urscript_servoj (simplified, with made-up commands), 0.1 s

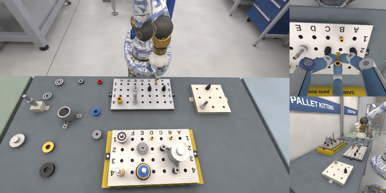R joints -52 -11 -37 132 -9 52 -42, 352 54 976, 8 1 -100, 47 88 5, 7, tips 0 -11 146, 10 6 146, -10 6 146. Torso joints 477. Base. Camera 820 -50 1525, -53 6 -85, 3 100 5
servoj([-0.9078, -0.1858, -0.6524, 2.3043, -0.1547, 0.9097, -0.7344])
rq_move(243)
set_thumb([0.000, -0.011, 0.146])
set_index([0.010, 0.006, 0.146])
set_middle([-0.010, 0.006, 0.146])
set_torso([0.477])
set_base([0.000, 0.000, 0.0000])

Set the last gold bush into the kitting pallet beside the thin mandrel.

servoj([-0.8594, -0.2444, -0.7364, 2.3881, -0.2293, 0.8598, -0.8105])
rq_move(255)
set_thumb([0.000, -0.001, 0.141])
set_index([-0.004, -0.002, 0.138])
set_middle([0.004, -0.002, 0.138])
